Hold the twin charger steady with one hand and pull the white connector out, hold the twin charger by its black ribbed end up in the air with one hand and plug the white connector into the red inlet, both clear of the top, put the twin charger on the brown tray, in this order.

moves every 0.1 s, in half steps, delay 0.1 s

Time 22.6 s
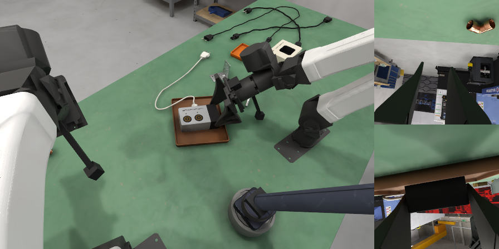C553 R524625355416552485515496401075 L437593320460571558416498445034

R504502501
R510488503
R518468506500500500500
R531444512
R542428513
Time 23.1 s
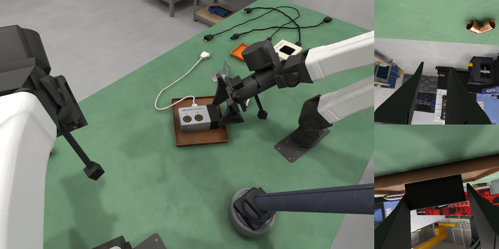C553 R527621356416553485515496401075 L437593320460571558417498445034

R546422509
R542424503
R536438502
R529454501
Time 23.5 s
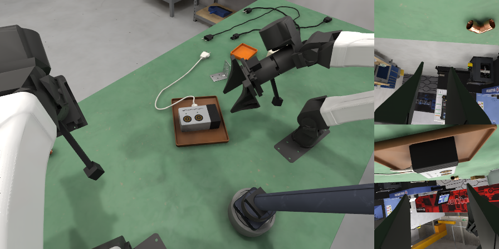C553 R535607358416552485515496401075 L437593320460571558416498445034

R517472500
hold
hold
hold
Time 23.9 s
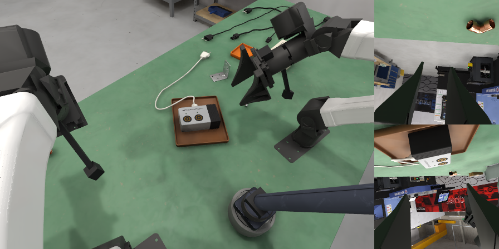C553 R538603358416552485515496401075 L437593320460571558416498445034

hold
hold
hold
hold
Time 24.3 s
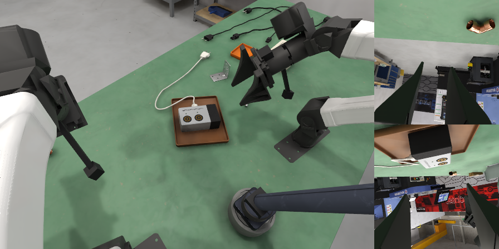C553 R538603358416552485515496401075 L437593320460571558416498445034

hold
hold
hold
hold
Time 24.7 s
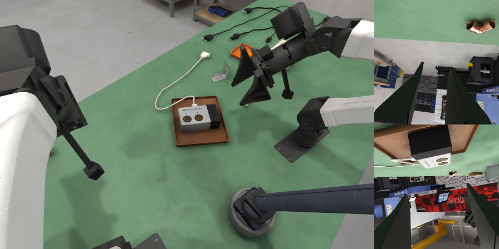C553 R538603358416552485515496401075 L437593320460571558416498445034

done
